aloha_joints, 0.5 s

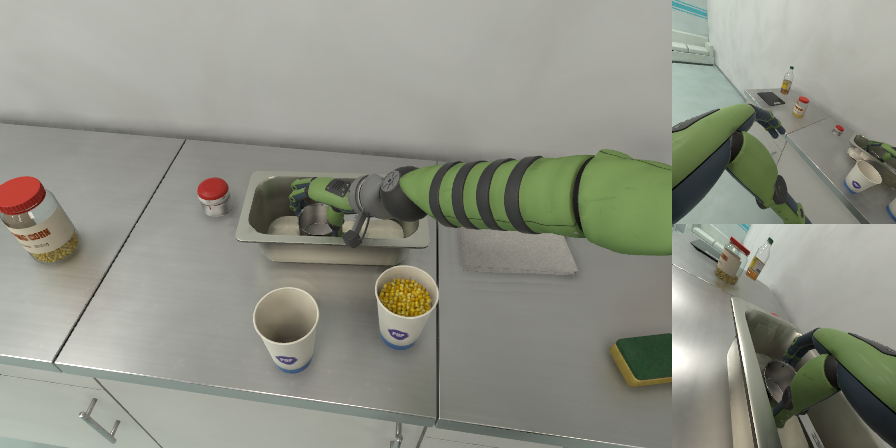R joints 13 59 6 66 26 3 -65, 905 -309 50, 31 -1 -95, 92 26 29, 85, tips 16 -11 145, 23 89 144, 6 89 144. L joints 2 -1 -9 133 -77 -15 100, 562 234 294, 30 -67 -68, -93 -37 -5, 118, tips 15 27 141, 23 -110 144, 6 -110 144. Torso joints 520. Camera 435 -1 675, 54 -39 -74, -60 -80 -1
[0.029, -0.026, -0.151, 2.318, -1.336, -0.267, 1.742, 1.00, 0.015, 0.027, 0.141, 0.023, -0.110, 0.144, 0.006, -0.110, 0.144, 0.233, 1.027, 0.108, 1.145, 0.459, 0.053, -1.141, 0.72, 0.016, -0.011, 0.145, 0.023, 0.089, 0.144, 0.006, 0.089, 0.144, 0.520]

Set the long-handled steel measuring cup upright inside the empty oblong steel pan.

[0.029, -0.025, -0.151, 2.318, -1.336, -0.267, 1.742, 1.00, 0.015, 0.027, 0.141, 0.023, -0.110, 0.144, 0.006, -0.110, 0.144, 0.250, 1.043, 0.131, 1.143, 0.449, 0.040, -1.150, 0.60, 0.015, -0.008, 0.146, 0.023, 0.084, 0.144, 0.006, 0.088, 0.144, 0.520]
